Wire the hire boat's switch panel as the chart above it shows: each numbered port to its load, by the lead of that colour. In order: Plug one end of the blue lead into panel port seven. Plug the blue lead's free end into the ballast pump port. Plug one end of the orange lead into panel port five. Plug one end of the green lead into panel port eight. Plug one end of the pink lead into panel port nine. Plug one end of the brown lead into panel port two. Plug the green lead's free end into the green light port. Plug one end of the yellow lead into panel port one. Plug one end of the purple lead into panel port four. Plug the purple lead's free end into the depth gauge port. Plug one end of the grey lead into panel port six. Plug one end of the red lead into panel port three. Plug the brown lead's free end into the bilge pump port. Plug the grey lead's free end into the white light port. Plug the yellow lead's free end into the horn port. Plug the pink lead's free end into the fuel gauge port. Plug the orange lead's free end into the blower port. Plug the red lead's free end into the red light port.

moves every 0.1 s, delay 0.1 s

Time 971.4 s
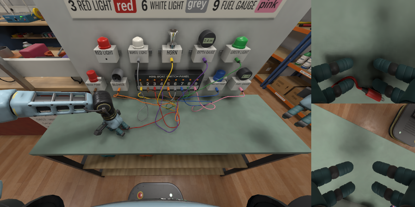C548 R628583306500600499410499457026t519479609i519521609m481521609r481480609e628556235 L451626318499600499411500546027t519522609i519479609m481478609r481522609e391542281 E500548

L500491500500497500500
L500489501500496500500
L500489500500496500500
L500491500
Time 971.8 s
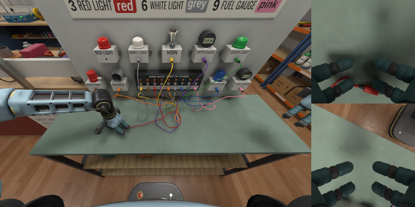C548 R628583306500600499410499457026t519479609i519521609m481521609r481480609e628556235 L451624318499600499411500545027t519522609i519479609m481478609r481522609e390541281 E500548

L500494500
L500497500500499500500
hold
hold
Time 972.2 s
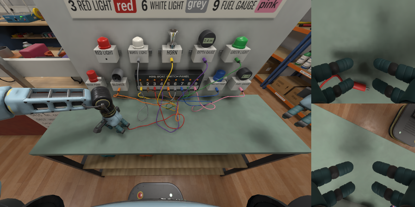C548 R628583306500600499410499457026t519479609i519521609m481521609r481480609e628556235 L451622318499600499409500542027t519522609i519479609m481478609r481522609e390540281 E500548

hold
hold
hold
L499500499
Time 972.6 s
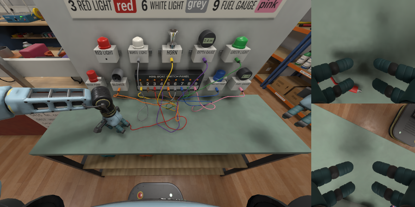C548 R628583306500600499410499457026t519479609i519521609m481521609r481480609e628556235 L451621318499600499409500542027t519522609i519479609m481478609r481522609e390540281 E500548

L499498498500504500500
L498495496500512499500
L497489495501526499500
L496484493501543499500
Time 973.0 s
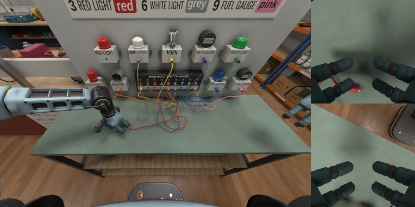C548 R628583306500600499410499457026t519479609i519521609m481521609r481480609e628556235 L451621318499600499411500546027t519522609i519479609m481478609r481522609e390540280 E500548

L496482494501557499500e494495491
L497486496500565500500e497496495
L499491501500568500500e501497500
L501496504500570500500e504499504
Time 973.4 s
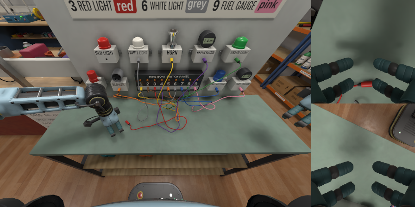C548 R628583306500600499410499457026t519479609i519521609m481521609r481480609e629556235 L450616316500600500451500587027t519522609i519479609m481478609r481522609e388539277 E500548

L503497505500570500500e504499505
L505498505501570500500e505499506
L508498504501570500500e505500507
L510498503501570500500e506500508
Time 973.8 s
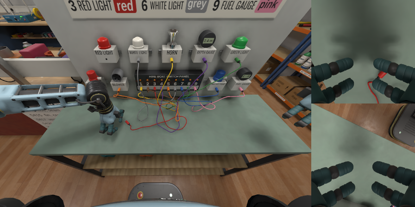C548 R628583306500600499410499457026t519479609i519521609m481521609r481480609e628556235 L451614318500600500531500595027t519522609i519479609m481478609r481522609e389539278 E500548

L511498502500570500500e509499510
L513498501500570500500e509499510
L514498500500570499500e510499510
L515499501501570499500
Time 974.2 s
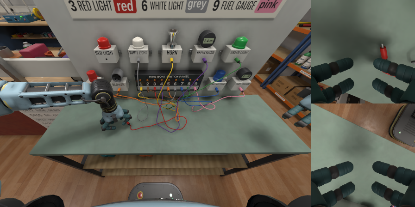C548 R628583306500600499410499457026t519479609i519521609m481521609r481480609e628556235 L455614319500600500591500541027t519522609i519479609m481478609r481522609e392538282 E500548

L515500501501570499500
L514501502501570500500
L514502502500570500500e511501511
L513503500500569500500e511500510
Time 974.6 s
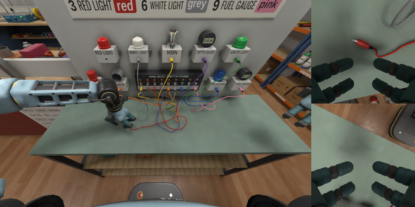C548 R628583306500600499410499457026t519479609i519521609m481521609r481480609e628556235 L460614320500600500592500461027t519522609i519479609m481478609r481522609e395539285 E500548

L512502499500570499500
L509503499500570499500
L507504501500570499500
L505508504500570500500e507506507
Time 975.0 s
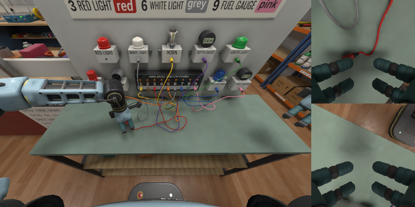C548 R628583306500600499410499457026t519479609i519521609m481521609r481480609e628556235 L465615320500600500533500406027t519522609i519479609m481478609r481522609e398539288 E500548

L503511506501567500500e506505506
L502514507501562500500e506506506
L500515506500552500500e505506505
L499514504500537500500
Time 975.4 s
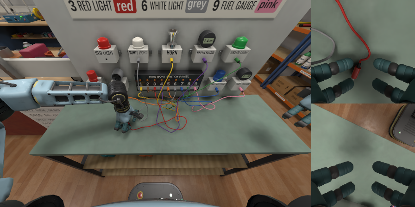C548 R628583306500600499410499457026t519479609i519521609m481521609r481480609e628556235 L466618322500600500456500410027t519522609i519479609m481478609r481522609e400542290 E500548

L498512501500523500500
hold
hold
hold
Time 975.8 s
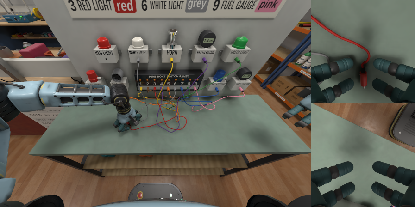C548 R628583306500600499410499457026t519479609i519521609m481521609r481480609e628556235 L466623323500600500428500431027t519522609i519479609m481478609r481522609e401543291 E500548

hold
L498504500500498499500
L498508500500497499500
L498513500
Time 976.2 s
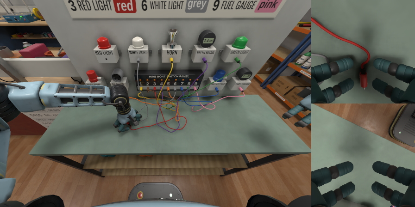C548 R628583306500600499410499457026t519479609i519521609m481521609r481480609e628556235 L466623323500600500428500430027t519522609i519479609m481478609r481522609e401543291 E500548

L498514500
hold
L499505499
hold
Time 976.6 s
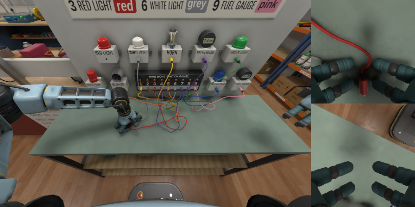C548 R628583306500600499410499457026t519479609i519521609m481521609r481480609e628556235 L466627324501600500429500429027t519522609i519479609m481478609r481522609e401545292 E500548

Lr500500501
Lm500500501
Lt500500501i500499501
Lt500496501i500504501m500504501r500496501
L499503499500499501500
Lt500495500i500505500m500505500r500496500
Lt500495500i500505500m500505500r500496500
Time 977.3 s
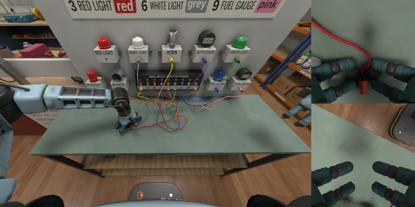C548 R628583306500600499410499457026t519479609i519521609m481521609r481480609e628556235 L466627324500600500430500429020t519518609i519482609m481481609r481519609e401545292 E500548

Lt500495500i500505500m500505500r500496500
L498503499t500496501i500504501m500504501r500496501
Lt500496501i500504501m500504501r500496501
Lt500496501i500504501m500504501r500496501
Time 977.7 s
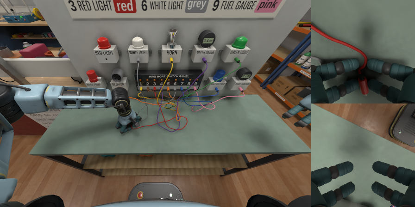C548 R628583306500600499410499457026t519479609i519521609m481521609r481480609e628556235 L466627324500600500430500429009t519512608i519487608m481487608r481514608e401545292 E500548

Lt500496501i500504501m500499501r500501501
Lt500495500i500505500
Lt500495500i500505500
Lt500495500i500505500
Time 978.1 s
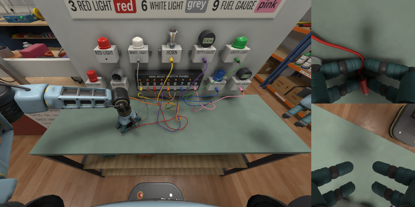C548 R628583306500600499410499457026t519479609i519521609m481521609r481480609e628556235 L466627324500600500430500429001t519508609i519491609m481487609r481514609e401545292 E500548

Lt500498498i500504497m500505497r500495497
Lt500495495i500509493m500510494r500490494
Lt500492493i500513490m500514491r500486491
Lm500512492
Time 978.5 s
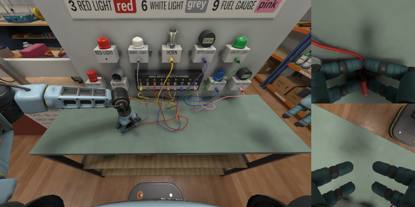C548 R628583306500600499410499457026t519479609i519521609m481521609r481480609e628556235 L466627324500600500430500429000t519508608i519491608m481488608r481513608e401545292 E500548

hold
hold
L499496498
L500489497
L503477495500497500500
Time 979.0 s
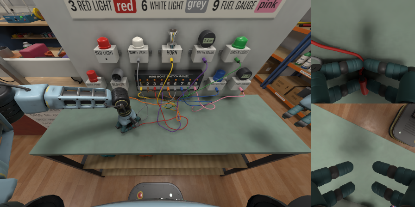C548 R628583306500600499410499457026t519479609i519521609m481521609r481480609e628556235 L466627324500600500430500429000t519507608i519492608m481489608r481512608e401545292 E500548

L507466491500494500500
L513456486500487500500
L518451482500480500500
L522451482500471500500e510474501
